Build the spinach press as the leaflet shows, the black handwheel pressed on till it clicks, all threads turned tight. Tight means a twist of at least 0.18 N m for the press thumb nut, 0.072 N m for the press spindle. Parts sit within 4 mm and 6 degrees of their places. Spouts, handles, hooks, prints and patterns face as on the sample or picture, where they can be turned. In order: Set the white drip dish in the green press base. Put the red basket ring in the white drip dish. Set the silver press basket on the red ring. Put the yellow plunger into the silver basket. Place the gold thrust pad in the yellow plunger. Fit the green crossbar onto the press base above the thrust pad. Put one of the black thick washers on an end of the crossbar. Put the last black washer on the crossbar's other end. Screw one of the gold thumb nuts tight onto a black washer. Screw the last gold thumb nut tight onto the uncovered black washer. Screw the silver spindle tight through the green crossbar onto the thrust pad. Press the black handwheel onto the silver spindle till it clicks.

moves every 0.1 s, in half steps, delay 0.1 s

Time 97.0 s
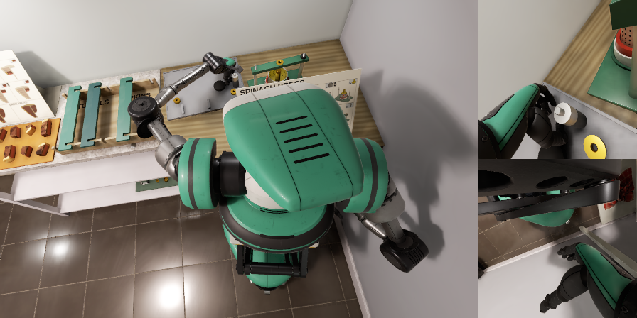C566 R580766302557544430480590540096t515488623i521606624m504606625r487607622l472604602e607704263 L474728455500600501468501405020t517477606i517429607m506456574r490459566l479461560e412667367

L501442504500502500500
L502430509500506500500
L507450530498510500500
L512486552498512500500
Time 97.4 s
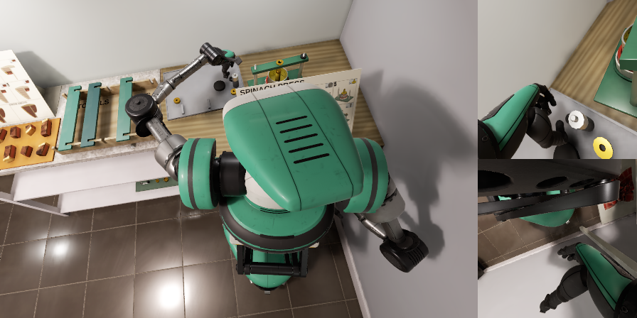C566 R580766302557544430480589540096t515488623i521606624m504606625r487607622l472604602e607704263 L474716458500600501464501407020t517477606i517429607m506456574r490459566l479461560e413663368

L509534547498510500500
L504564526500506500500e525520516
L500562508
L500540502
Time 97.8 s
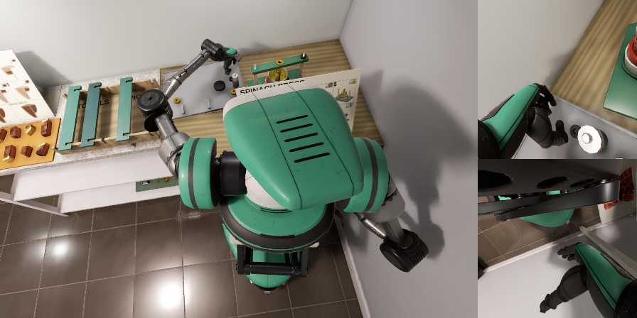C566 R580766302557544430480590540096t515488623i521606624m504606625r487607622l472604602e607704263 L476726464500600500459500409020t517477606i517429607m506456574r490459566l479461560e420667372

L500518500500500500500
L500506500
hold
hold
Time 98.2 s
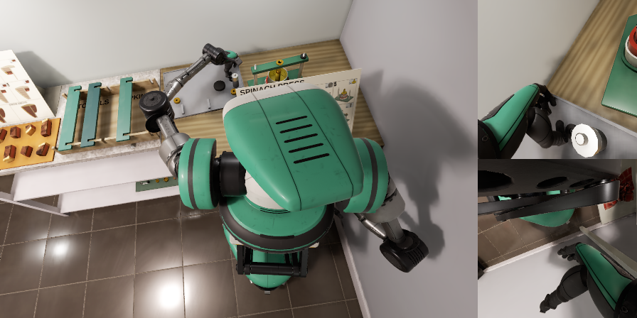C566 R580766302557544430480589540096t515488623i521606624m504606625r487607622l472604602e607704263 L476729464500600499459499409020t517477606i517429607m506456574r490459566l479461560e420668372

L500488498
L500472498
L499450494500498500500
L497438485502496500500
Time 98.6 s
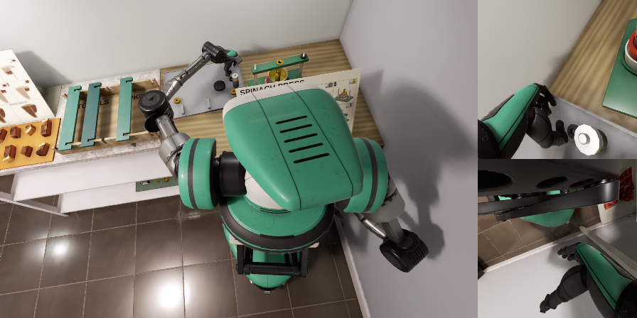C566 R580766302557544430480590540096t515488623i521606624m504606625r487607622l472604602e607704263 L476723464500600500460500408020t517477606i517429607m506456574r490459566l479461560e419666372

L493458461501490502500
L489492444500486502500
L492534455500488500500
L497560479e492514492
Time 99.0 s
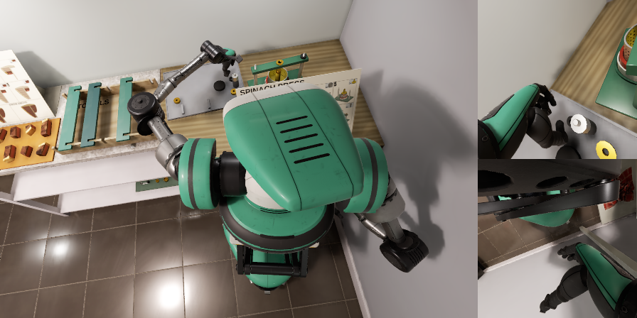C566 R580766302557544430480589540096t515488623i521606624m504606625r487607622l472604602e607704263 L474721455499600501467500406020t517477606i517429607m506456574r490459566l479461560e412665367

L499558496
L500538502500498500500
L500520500500490500500
L500508498500482502500t500498500i500502500
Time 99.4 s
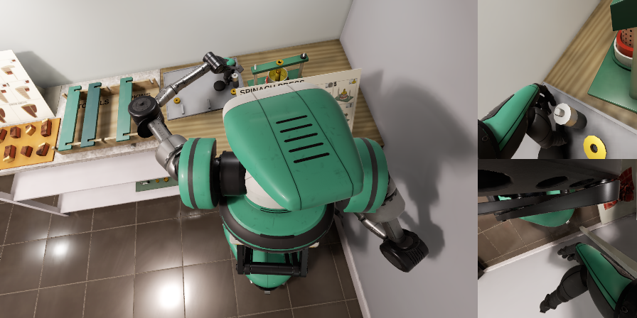C566 R580766302557544430480590540096t515488623i521606624m504606625r487607622l472604602e607704263 L474730455499600500470500405020t517477606i517429607m506456574r490459566l479461560e413667367

L500510498500486502500t500495500i500505500
L502518500
L500516500500498500500i500505500
Li501505500
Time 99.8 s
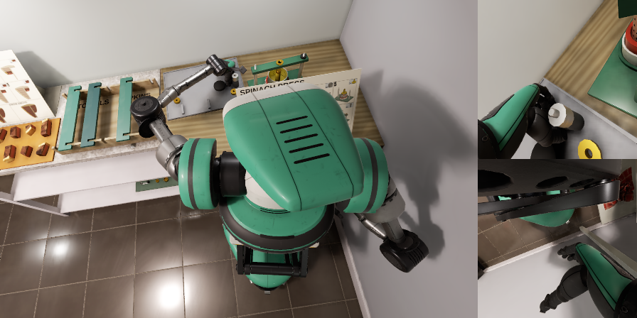C566 R580766302557544430480589540096t515488623i521606624m504606625r487607622l472604602e607704263 L474732455499600500477500403013t517473606i517433607m506456574r490459566l479461560e413668368

Lt500499501
Lt501498500i501504500
Lt501497500i500502500
Lt501499499l500500499
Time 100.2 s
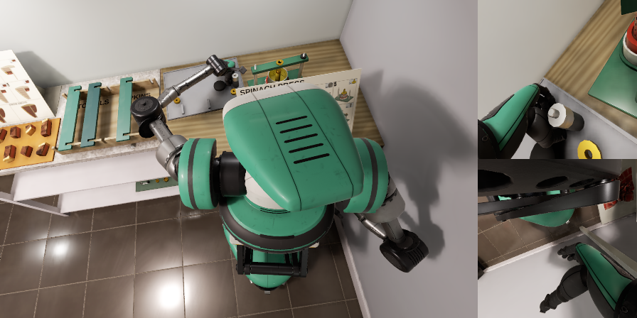C566 R580766302557544430480589540096t515488623i521606624m504606625r487607622l472604602e607704263 L474732454499600500477500403010t517471606i518436607m506456574r490459566l479461560e413668368

Lt500498499i500504499m500500497r500500497l500500498
Lt500497498l501500497
Lt500496499i501505499m500500497r500500497
Lm500500497r500500497l501499497
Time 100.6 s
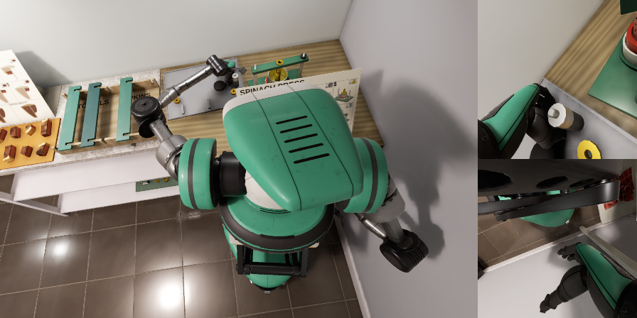C566 R580766302557544430480589540096t515488623i521606624m504606625r487607622l472604602e607704263 L474732454499600500477500403009t517470606i518436607m506456571r490459563l479461557e413668368

L500500498m500500497r500500497
L500492498m500500497r500500497l500500498
L500476498i501506498m500500497r500500497l500500498
L502450500
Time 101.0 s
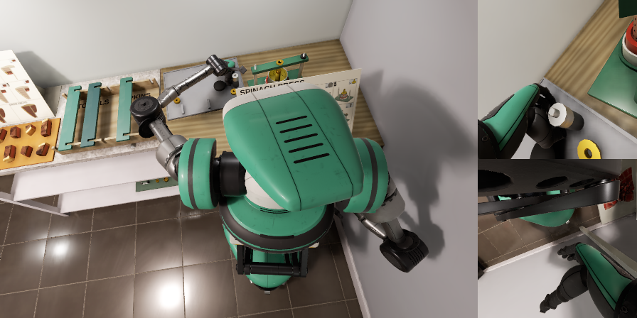C566 R580766302557544430480590540096t515488623i521606624m504606625r487607622l472604602e607704263 L474730454499600500477500403009t517470606i518437608m506456567r490460560l479461554e413667367

L502428499i500505498m500500497r500499497l500499498
L503412495t500499499i500503499m500499498r499499499e494464499
L511402490500496500500m500499500l500499500e498458501
L527404480500490500500m500500502r500499501
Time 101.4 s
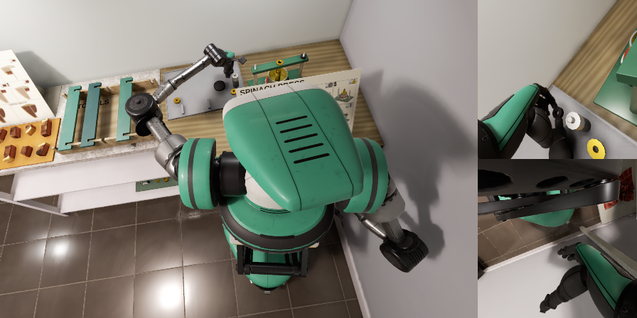C566 R580766302557544430480590540096t515488623i521606624m504606625r487607622l472604602e607704263 L475713454499600501478500402009t517470606i518437608m506456565r490459558l479460553e412661367

L547414466500486500500r500500502l500500502
L562424457500484500500
L569432453500482502500t500498499i501504498
L571436451498482501500i501505498r500500499l501500499
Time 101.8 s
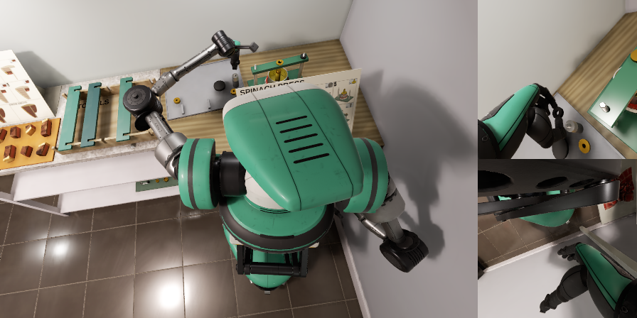C566 R580766302557544430480589540096t515488623i521606624m504606625r487607622l472604602e607704263 L487696445499600501489501401009t517470606i518437608m506456567r490459560l478460554e416655370

L569440453498484500500t500497499m500500499r500499498e541464524
L564458456500486500500m500499498l500499498e537466519
L554478462500488500500t500496498i501506497r500499498e537482519
L532502477m500499498r500499498l500499498e522494511
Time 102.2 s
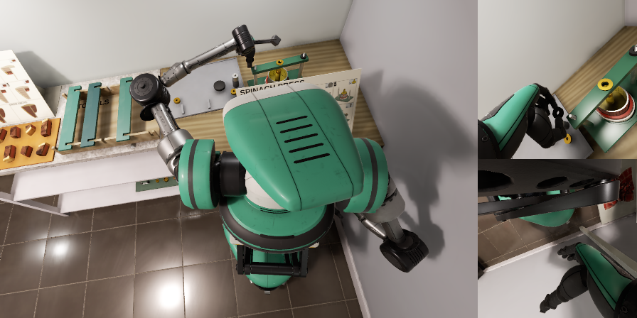C566 R580766302557544430480589540096t515488623i521606624m504606625r487607622l472604602e607704263 L500687436499600501500501400009t517470607i518437608m506455565r490458558l478459553e424649375

L513518491t500497499i501505498m500500498e511506507
L502516499t500499499i501503499m500501500l501500500
Lm500501502r500501502l501501502
L500500500500498500500m500501503r500501503
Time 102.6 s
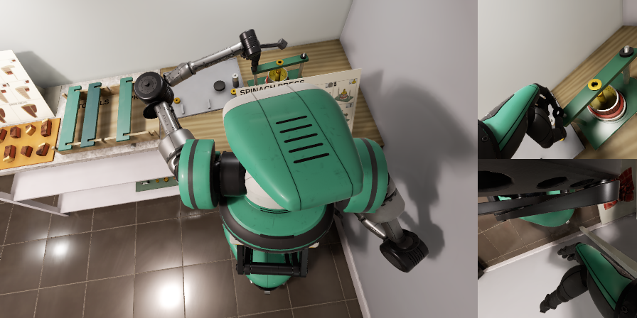C566 R580766302557544430480589540096t515488623i521606624m504606625r487607622l472604602e607704263 L502690435499600500501500400009t517470606i518437608m506456565r490458557l479459552e425650375

Lm500500503l500501502
L500500500500500500500
hold
L498504500
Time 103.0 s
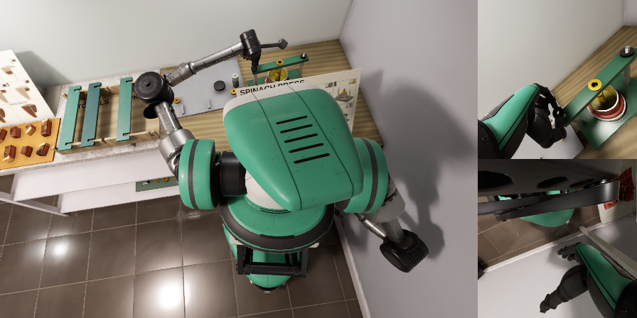C566 R580766302557544430480589540096t515488623i521606624m504606625r487607622l472604602e607704263 L502690435499600500501500400009t517470606i518437608m506456567r490458559l478460554e425650375

L499508498500498498500
L500516498
L500520500
L500524500
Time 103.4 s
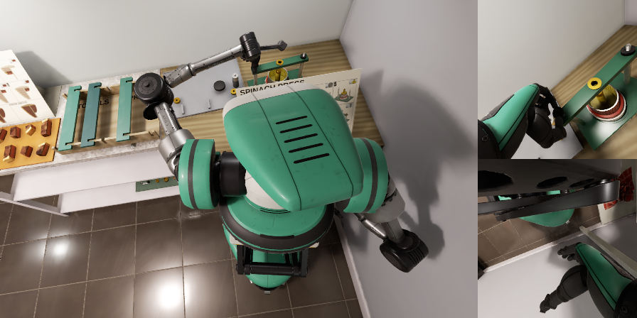C566 R580766302557544430480589540096t515488623i521606624m504606625r487607622l472604602e607704263 L502693435500600500502500400009t517470606i518437608m506456567r490458560l478460554e424651375

L500522500
hold
L500504500
hold
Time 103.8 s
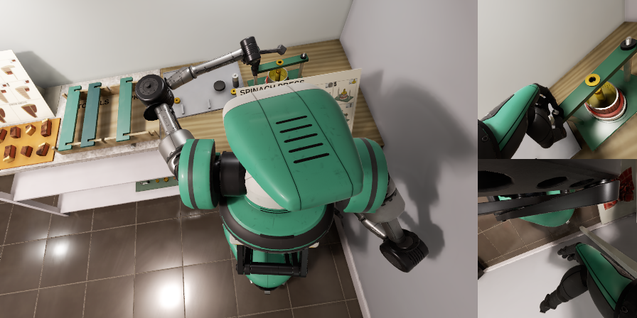C566 R580766302557544430480589540096t515488623i521606624m504606625r487607622l472604602e607704263 L502696435500600500502500400009t517470606i518437608m506456567r490458560l478460554e424653375

hold
hold
hold
L500502500
hold
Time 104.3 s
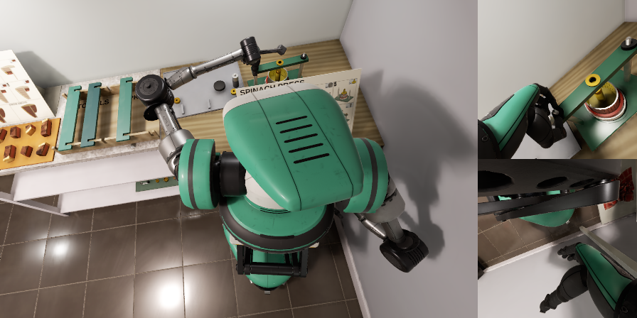C566 R580766302557544430480589540096t515488623i521606624m504606625r487607622l472604602e607704263 L502696435500600500502500400009t517470606i519437608m506456567r490458560l478460554e424653375

hold
hold
Li500504498
L500500500t500499500i500502500
Lt500501500i500500501
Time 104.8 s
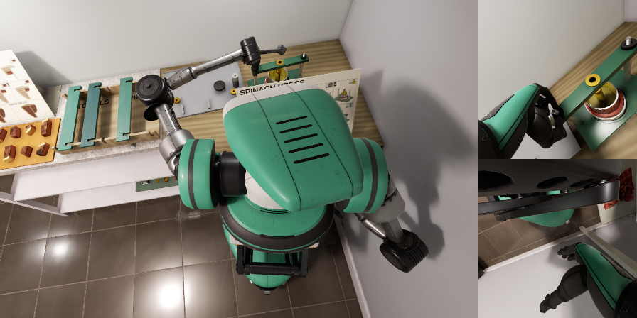C566 R580766302557544430480589540096t515488623i521606624m504606625r487607622l472604602e607704263 L502696435500600500502500400009t517470606i518437608m506456567r490458560l478460554e424653375

L500498502i500499500
Lt500502500i500498500
Lt500503500i500497500
Lt500504500i500496500
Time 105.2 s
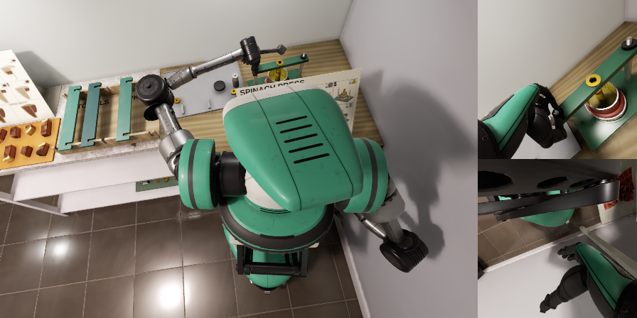C566 R580766302557544430480589540096t515488623i521606624m504606625r487607622l472604602e607704263 L502696435500600500502500400012t517472607i518435608m506456567r490458560l478460554e424653375

L500496498t499505500i499493500m500500503r500500502l500500502
L500490498m500501505l500501504
L500482500i499497500m500500505
L500470500i499500500m500500504r500500502l501501503
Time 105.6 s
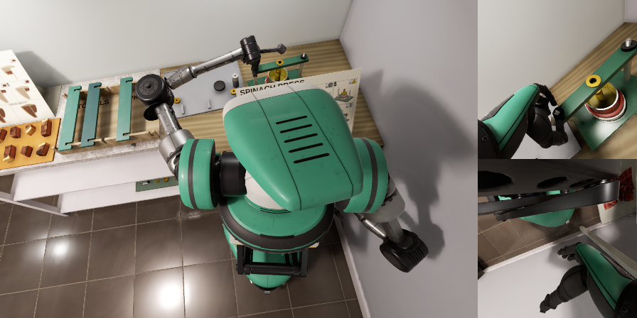C566 R580766302557544430480589540096t515488623i521606624m504606625r487607622l472604602e607704263 L502694435500600500502500400020t516478607i517428608m506457572r490458561l478461557e424652375

L500462500
L500466498r500500502l501500502
L500476498r500500502l500500501e500484498
L498488500
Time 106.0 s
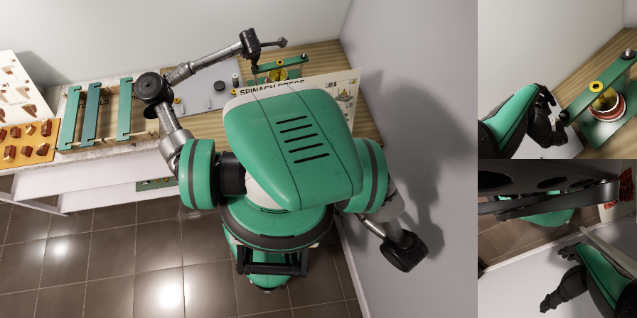C566 R580766302557544430480589540096t515488623i521606624m504606625r487607622l472604602e607704263 L502687435500600500502500400020t516478607i517429608m506456574r490458564l479461559e425649375

Lt500499500
Lr500501501
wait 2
Lt501502504i500496506m500500505
L500498500t501511513i501486515m499495523
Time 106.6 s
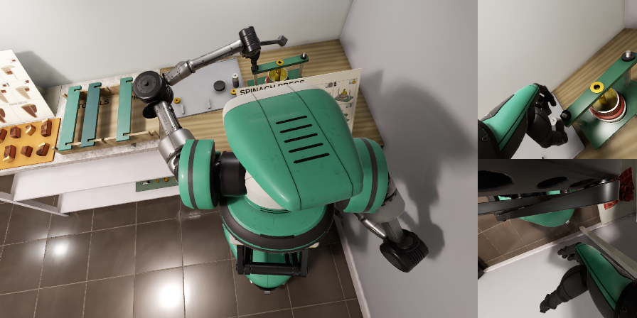C566 R580766302557544430480589540096t515488623i521606624m504606625r487607622l472604602e607704263 L502687435500600500502500400020t517477607i517428609m506456575r490459565l479461559e425648375

Lt502524517i503474516m499472544
Lt498531512i506474510m500446544r500500501
Lt499524504i506481502m501448527
Lt498512499m502462507
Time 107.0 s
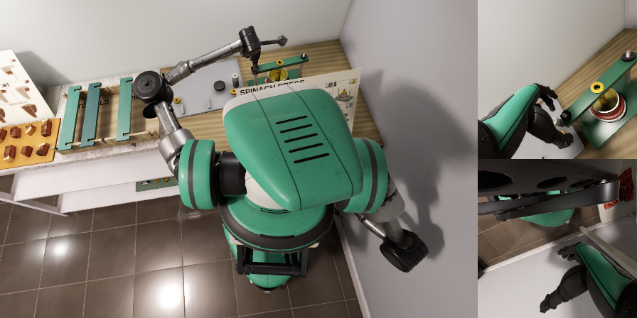C566 R580766302557544430480589540096t515488623i521606624m504606625r487607622l472604602e607704263 L502687435500600500502500400089t516508624i522397625m505411625r490459566l479461559e425648375

Lt499505499i502497499m501483500
hold
hold
L498488500t500497501i500502500m500503500
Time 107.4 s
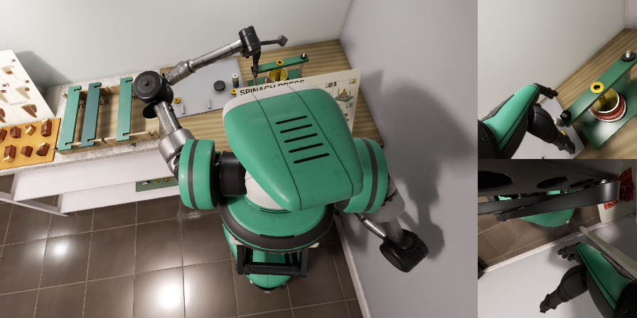C566 R580766302557544430480589540096t515488623i521606624m504606625r487607622l472604602e607704263 L502687435500600500502500400096t515512623i523397625m506394625r490459566l479461559e425648375

L492476498t500492501i500507500m500509500
L468478496t500487501i500509500m500512500
L440490494t500486500m500512500
L416512492t500488500i501508499m500512500
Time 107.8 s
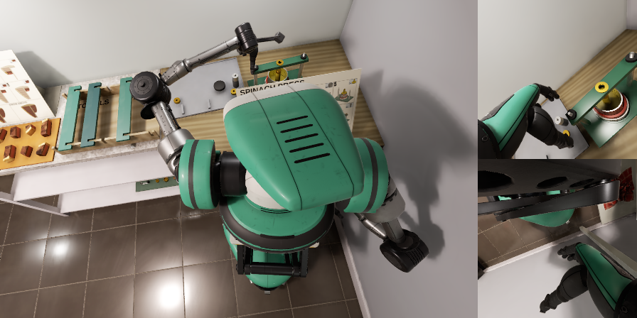C566 R580766302557544430480589540096t515488623i521606624m504606625r487607622l472604602e607704263 L496683434500600500502500400079t516500624i523407626m506406625r490459566l479461559e420648372

L401530491t499488500i501510500m500512500e428518448
L398540490500498500500t500486500i500511500m500512500e426522439
L398540490t500488500i500512500m500512500e431520434
L400542488t500497500i500501500m500502500e438522432
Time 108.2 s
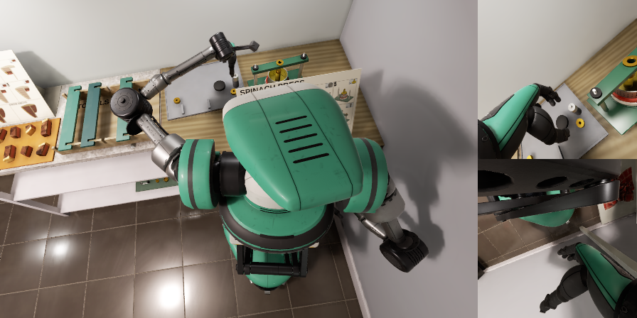C566 R580766302557544430480590540096t515488623i521606624m504606625r487607622l472604602e607704263 L477689432500600501503501400053t515486624i524418626m506419625r490459566l479461559e408651363

L398540490t501484497i499508499m500508498r500500498l500500498e445520429
L398540490500498502500t500499500i500504500m500503500r499500500l501500500e450514426
L398542490t500496500i500504500m500503500e458518428
L399540490t501484496i499511498m500510498r500500498l500499499e465514430
